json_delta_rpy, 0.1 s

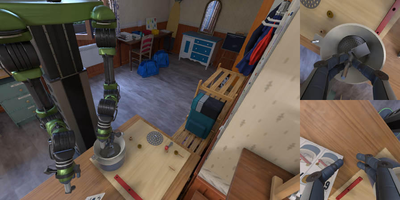R 459 -306 931, -4 3 -100, -75 66 5, 31, tips 0 -25 145, 12 24 146, -12 24 147. L 433 -88 968, -5 13 -99, 41 -90 -14, 7, tips 0 12 143, 12 -12 146, -12 -12 145. Base. Camera 868 -329 1654, -47 63 -62, 77 64 7

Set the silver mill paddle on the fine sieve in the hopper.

{"left": {"position": {"x": -0.1, "y": -0.4, "z": -2.8}, "rotation": {"roll": 0.3, "pitch": 0.0, "yaw": 0.0}, "grip": 0.00}}
